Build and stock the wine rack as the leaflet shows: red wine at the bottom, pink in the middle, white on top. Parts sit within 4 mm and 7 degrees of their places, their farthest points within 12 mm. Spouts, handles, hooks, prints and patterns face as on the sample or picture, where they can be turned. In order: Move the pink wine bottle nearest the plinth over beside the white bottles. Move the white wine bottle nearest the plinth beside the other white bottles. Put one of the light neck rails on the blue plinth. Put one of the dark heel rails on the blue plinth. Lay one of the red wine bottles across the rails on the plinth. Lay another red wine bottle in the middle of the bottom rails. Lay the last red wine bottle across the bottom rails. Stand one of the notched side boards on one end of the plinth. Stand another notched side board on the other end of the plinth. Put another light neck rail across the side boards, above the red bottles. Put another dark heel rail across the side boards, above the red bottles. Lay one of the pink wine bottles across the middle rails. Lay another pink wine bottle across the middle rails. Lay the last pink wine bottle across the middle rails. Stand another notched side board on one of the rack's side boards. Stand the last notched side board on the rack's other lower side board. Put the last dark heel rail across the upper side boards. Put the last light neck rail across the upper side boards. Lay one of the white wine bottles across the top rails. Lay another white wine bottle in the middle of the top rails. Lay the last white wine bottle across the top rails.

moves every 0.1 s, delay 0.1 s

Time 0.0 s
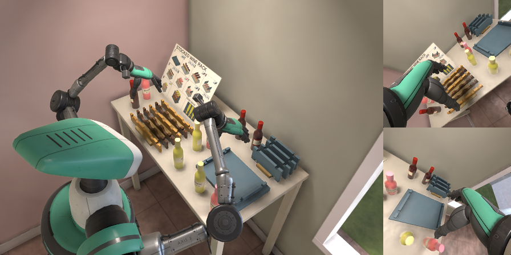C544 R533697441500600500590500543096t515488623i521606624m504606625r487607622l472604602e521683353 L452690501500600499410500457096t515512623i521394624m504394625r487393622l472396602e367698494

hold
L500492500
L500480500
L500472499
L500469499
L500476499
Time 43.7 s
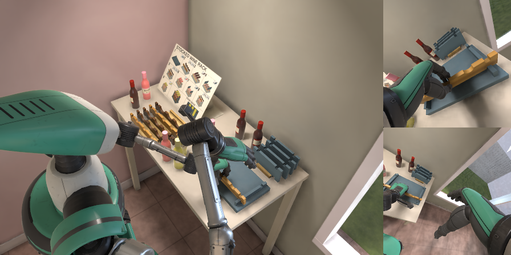C544 R524660384500600501590500543096t515488623i521606624m504606625r487607622l472604602e514656301 L531753442517598508420519443006t515462623i523441625m506441624r491459557l480462554e431718470

L502503502496501504500
L503504502495500507500
L504505502494500508500
L503506502494500508500
hold
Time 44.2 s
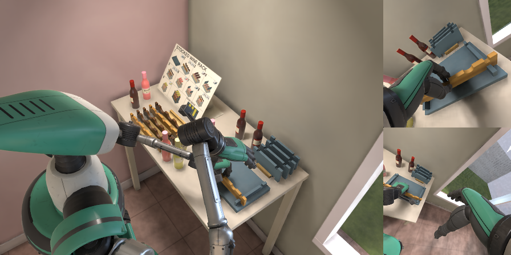C544 R524660384500600501590500543096t515488623i521606624m504606625r487607622l472604602e514656301 L532754442507600500419506442006t515462623i523441625m506441624r491459557l480462554e434717469

L500505501
L500503500500500501500
hold
hold
L499501500t502485494i499509497m500507497l499500500
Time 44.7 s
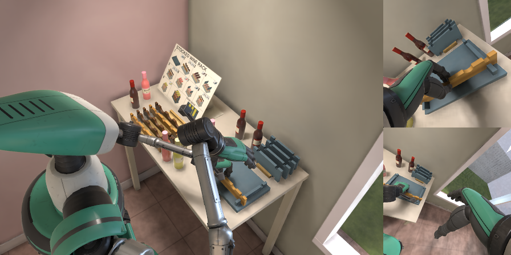C544 R524660384500600501590500543096t515488623i521606624m504606625r487607622l472604602e514656301 L532755442505600499419503442006t515462623i523441625m506441624r491459557l479462554e434717469

L499499500t501495498i500503499m500503499l499500500
Lt500501500i500499500m500499500l501500500
L500499500t500501500i500499500l501500500
Lt500501500i500498500m500498500
Lt500502500i500498500m500498500
Lt500506500i500494500m500494500r500500501l500500501
Lt500508501r500501504l500500502
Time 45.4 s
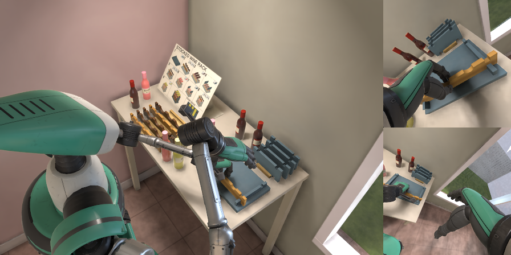C544 R524660384500600501590500543096t515488623i521606624m504606625r487607622l472604602e514656301 L532755442505600499419503442012t515465623i523438625m506438624r491459557l479462554e434717469

Lm500496501l500499504
L499497500t500506501i501496500m500496501
L499492500t500505501i501496500m500496501r499500502l500499503
L499482501r499500502
L499469502
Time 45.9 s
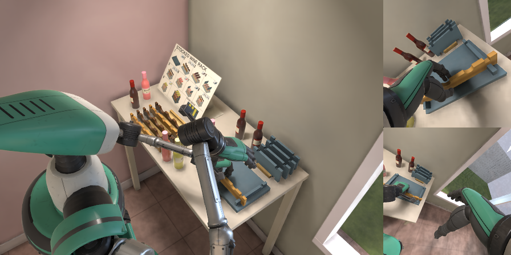C544 R524660384500600501590500543096t515488623i521606624m504606625r487607622l472604602e514656301 L532751443505600499419504442030t515475624i524430625m506430625r490460562l478461559e435716469

L498455504r500500502e509486508
L495446508500499501500t500501500r500500502e510482511
L491441513r500500502e508480513
L487442520r500500502e503480515
L483445527
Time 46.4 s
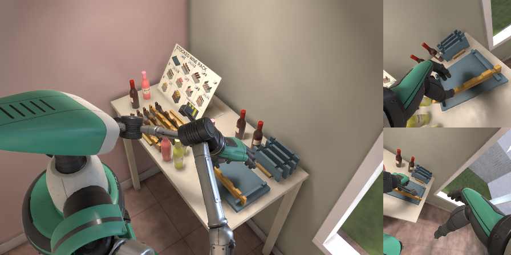C544 R524660384500600501590500543096t515488623i521606624m504606625r487607622l472604602e514656301 L530728447505600500419503441032t515477625i524430625m506430625r490460565l478461559e438708475

L479451534500500501500
L475457539
L472463543
L470469547500500501500
L468476550
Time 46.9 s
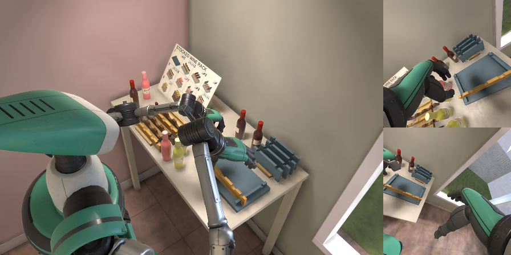C544 R524660384500600501590500543096t515488623i521606624m504606625r487607622l472604602e514656301 L516704468504600500419503441032t515477625i524430625m506430625r490460566l478461559e429700486

L467483553e461487523
L466489555500499501500
L465494556
L464500556
L465506556500500501500
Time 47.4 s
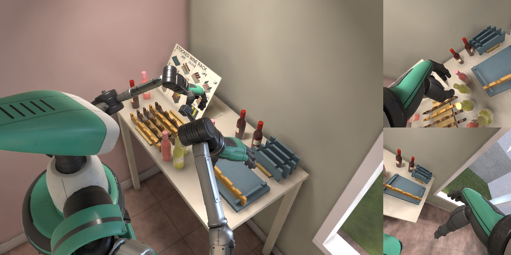C544 R524660384500600501590500543096t515488623i521606624m504606625r487607622l472604602e514656301 L500699493503600500420502440032t515477625i524430625m506430625r490460566l478461559e406695496

L466513554
L467519552
L469525550500499501500
L471531546
L474537542
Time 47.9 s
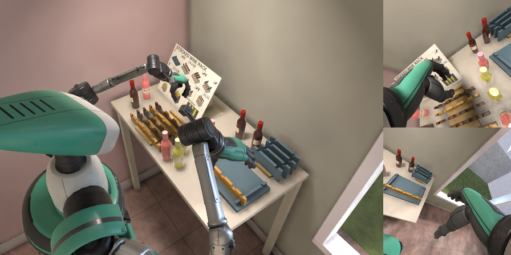C544 R524660384500600501590500543096t515488623i521606624m504606625r487607622l472604602e514656301 L482710522501600499420501440032t515477625i524430625m506430625r490460566l478461559e382688496

L477544537501500501500
L480551532
L484556525
L488558518500499501500
L492552512
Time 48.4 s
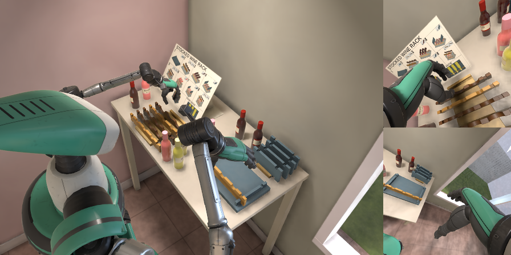C544 R524660384500600501590500543096t515488623i521606624m504606625r487607622l472604602e514656301 L473732536501600499420500440032t515477625i524430625m506430625r490460566l478461559e374695491

L496539506
L499524502
L500510500
hold
hold
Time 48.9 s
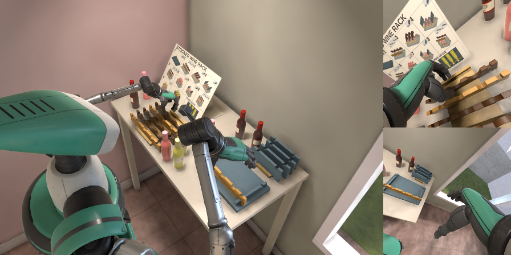C544 R524660384500600501590500543096t515488623i521606624m504606625r487607622l472604602e514656301 L471747539500600500420500439032t515477625i524430625m506430625r490460566l478461559e375700489

hold
L500504500t500497500i500501500m500502500
L501510500t500494500i500504500m500505500
L502518500m500505500
L502523500t500495500i500504500m500505500
L501526500i500504500
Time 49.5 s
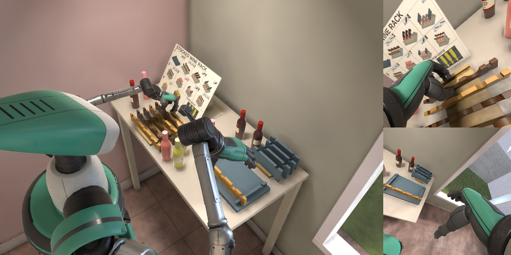C544 R524660384500600501590500543096t515488623i521606624m504606625r487607622l472604602e514656301 L472752539500600500420500439023t515472625i524433625m506434625r490460566l478461559e376702488

L500525500t501492498i499503500m500504499r500500499
L500519500t500499500i500501500m500501500r500500501
L500512499t500494499i499502500m500503499r500500499
L500505500t499503500i500501500m500499500r500500501
Lt500502500
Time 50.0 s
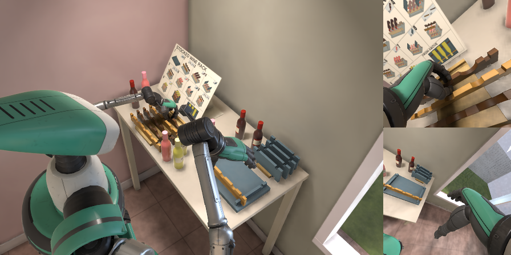C544 R524660384500600501590500543096t515488623i521606624m504606625r487607622l472604602e514656301 L472762539500600500420500439014t515466624i523437625m506438625r490460566l478461559e377706487

hold
hold
hold
Lt500497500i500504500m500504500
hold
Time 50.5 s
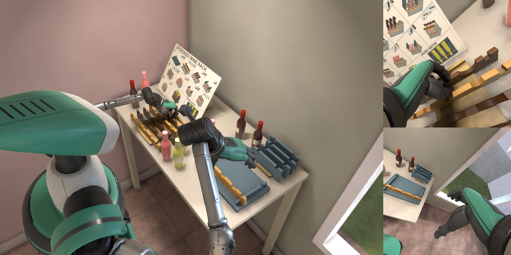C544 R524660384500600501590500543096t515488623i521606624m504606625r487607622l472604602e514656301 L472762539500600500421500439016t515468624i523438625m506437625r490460566l478461559e377706487

Li500504500m500504500
Lt500497500i500505500m500504500
Li500503500m500505500
Lt500502500i500499500m500505500
Lt501491497i499504498m500503498r500500499
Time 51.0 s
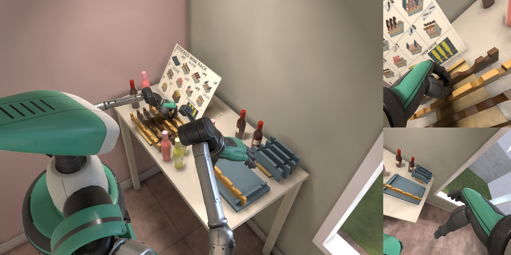C544 R524660384500600501590500543096t515488623i521606624m504606625r487607622l472604602e514656301 L472762539500600500421500439009t515467624i524442626m507443626r490460566l478461559e377706487

Lt502481493i498509496m499507495r500500497l501499498
Lt503473489i498513495m499510493
Lm499511494r500500497l501500497
Lt503476490r500500497l500500498
Ll500500498
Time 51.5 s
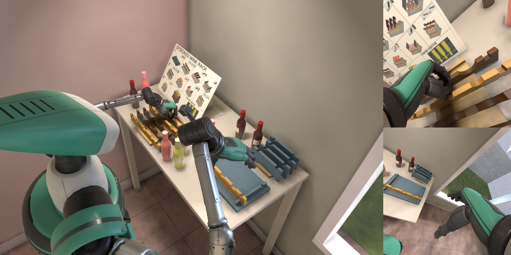C544 R524660384500600501590500543096t515488623i521606624m504606625r487607622l472604602e514656301 L472762539500600500421500439006t516464623i524443625m506443624r490460563l479460556e377706487

Lr500500497l500500498
hold
Lr500499497l500499498
Ll502502500
Lt502477490
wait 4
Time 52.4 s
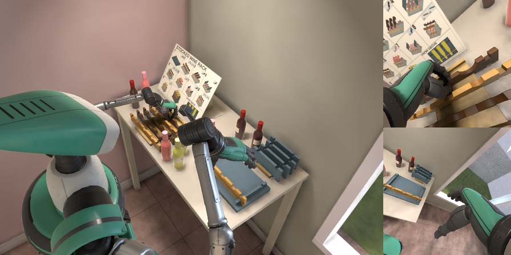C544 R524660384500600501590500543096t515488623i521606624m504606625r487607622l472604602e514656301 L472762539500600500421500439006t516464623i524443625m506443625r490459559l480462554e377706487

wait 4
L500494500
L500487499e498491505
L502471499498499501500
L505456498494498501500
L515445496486495501500
L523444492479493503500
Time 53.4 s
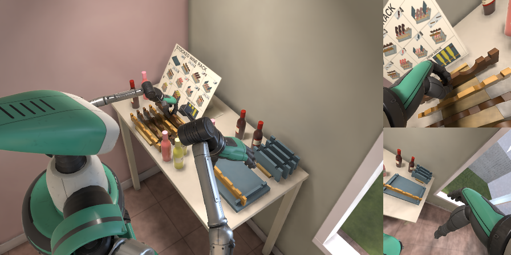C544 R524660384500600501590500543096t515488623i521606624m504606625r487607622l472604602e514656301 L473749538499600494422496438006t515464623i524443625m506443625r490459559l480462554e379700491

L528444488476490506500
L529445485477487509500
L527445480483485512500
L523448476490486513500
L516458477496488512500
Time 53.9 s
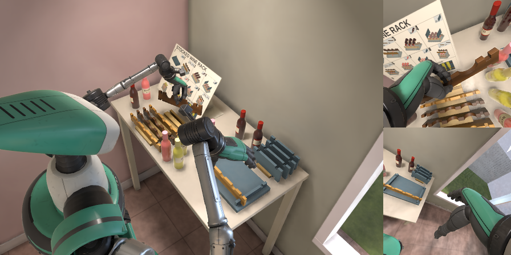C544 R524660384500600501590500543096t515488623i521606624m504606625r487607622l472604602e514656301 L487719529490590457442460429006t515464623i524443625m506443625r490459559l480462554e406695496

L510471482499491509500
L505486491500495505500
hold
hold
hold
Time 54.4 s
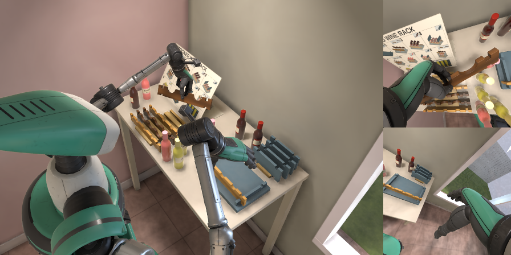C544 R524660384500600501590500543096t515488623i521606624m504606625r487607622l472604602e514656301 L490711524487589456452455425006t515464623i524443625m506443625r490459559l480462554e414692496

L500499499 B500500499
B502501492
B505502478
B508503462
B511504447
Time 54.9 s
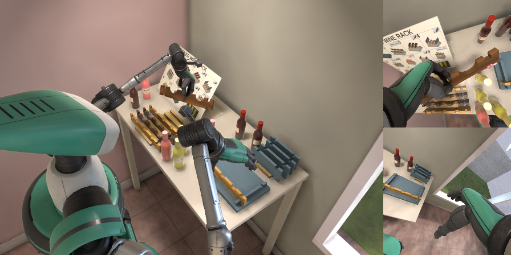C544 R525660381500600501592500539096t515488623i521606624m504606625r487607622l472604602e511656297 L496711522485589456449455427006t515464623i524443625m506443625r490459559l480462554e421692497

B513505436
B515505428
B515505425
B516506425
B514506430
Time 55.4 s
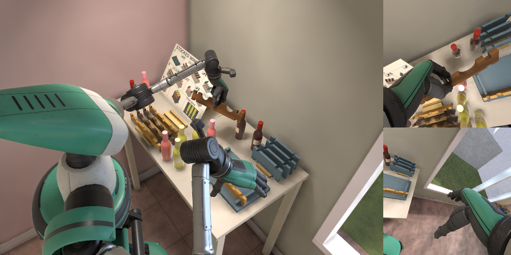C544 R529660360500600501599500517096t515488623i521606624m504606625r487607622l472604602e494656282 L535712504475589461433455441006t515463623i524443625m506443625r490459559l480462554e457692498

B513505438
B510503450
B508503465
B504501481
hold
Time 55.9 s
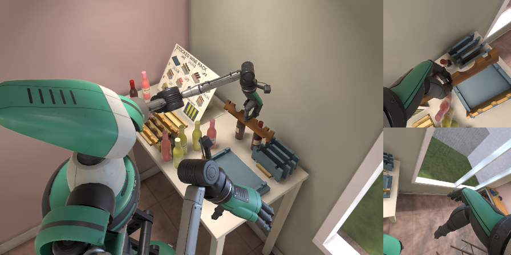C544 R529660344500600501600500498096t515488623i521606624m504606625r487607622l472604602e482656275 L561712485468589466424455454006t515463623i524443625m506443625r490459559l480462554e480692494

hold
hold
hold
hold
L500500498501500500500
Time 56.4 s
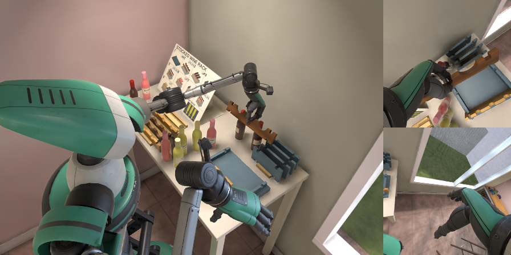C544 R529660344500600501600500498096t515488623i521606624m504606625r487607622l472604602e482656275 L561711484468589466423455454006t515463623i524443625m506443625r490459559l480462554e480692493

L498500491505498499500
L495502483510495498500
L492513471517494494500
L490527463522494489500
L490543462522497484500
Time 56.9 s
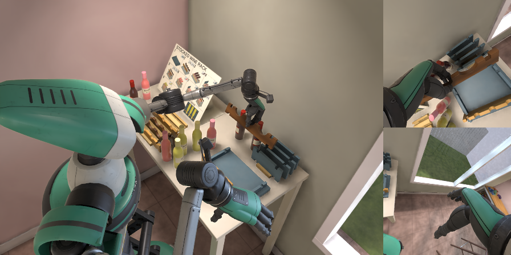C544 R529660344500600501600500498096t515488623i521606624m504606625r487607622l472604602e482656275 L559715476475595481424469443006t515463623i524443625m506443625r490459559l480462554e476696494

L491553467519500481500
L492560472515502479500
L493559476512503479500
L494548482508504483500
L496533488505503488500
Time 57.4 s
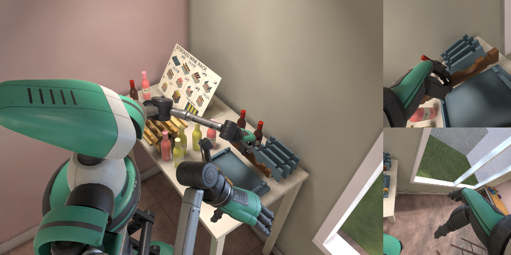C544 R529660344500600501600500498096t515488623i521606624m504606625r487607622l472604602e482656275 L556743462509599509421512441006t515464623i524443625m506443625r490459559l480462554e463707495

L499517495
L500506498501501498500
hold
L499499501500500500500
hold
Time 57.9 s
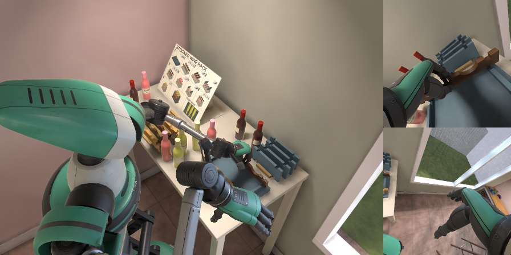C544 R529660344500600501600500498096t515488623i521606624m504606625r487607622l472604602e482656275 L555750459517598512420520443006t515464623i524443625m506443625r490459559l480462554e461709495

hold
L499502499501500498500
L498504498502500497500
L498505498
L500503499e501499500
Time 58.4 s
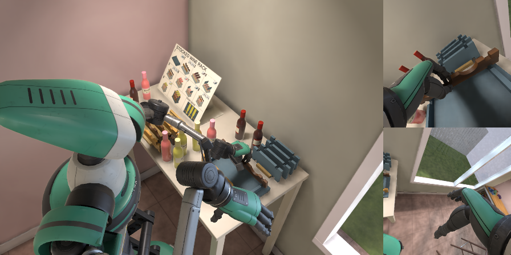C544 R529660344500600501600500498096t515488623i521606624m504606625r487607622l472604602e482656275 L555751459519597513421523443006t515464623i524443625m506443625r490459559l480462554e460710494

L500502500e501498501
L499501501
L498502501499500499500
L499501501498500499500
L500501500498500499500
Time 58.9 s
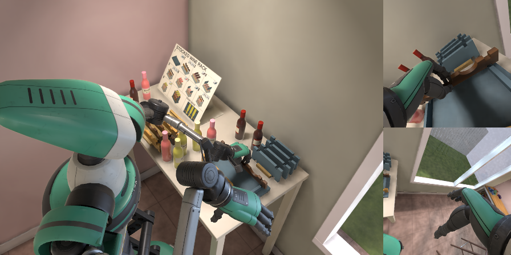C544 R529660344500600501600500498096t515488623i521606624m504606625r487607622l472604602e482656275 L555753459520597512421523443006t515464623i524443625m506443625r490459559l480462554e460709495

hold
L500501499
hold
L500500500
hold
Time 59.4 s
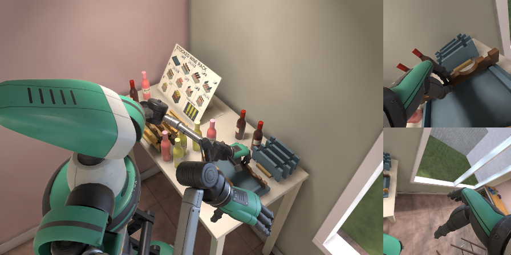C544 R529660344500600501600500498096t515488623i521606624m504606625r487607622l472604602e482656275 L555753459520597511421523443006t515464623i524443625m506443625r490459559l480462554e460709495

hold
L499502500
L499504500
L498504499499500501500
L498501499
L498500499499500502500
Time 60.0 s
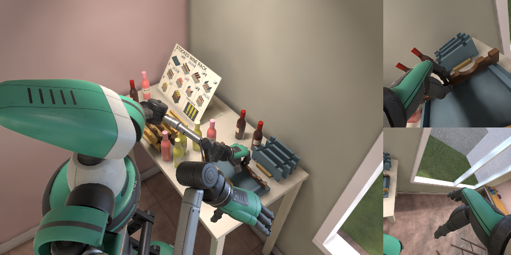C544 R529660344500600501600500498096t515488623i521606624m504606625r487607622l472604602e482656275 L554754459520597510421522443006t515463623i524443625m506443625r490459559l480462554e459709495

L499500499499500502500
hold
L499500499500500499500
L499501500
L499501500501500499500
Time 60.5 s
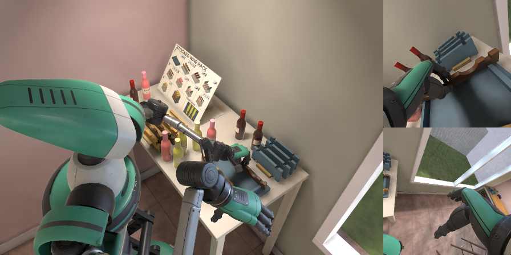C544 R529660344500600501600500498096t515488623i521606624m504606625r487607622l472604602e482656275 L554755459519598510421521442006t515463623i524443625m506442625r490459559l480462554e459710495

hold
hold
L501502500498500503500
L501503501496500506500
L502503501494500508500
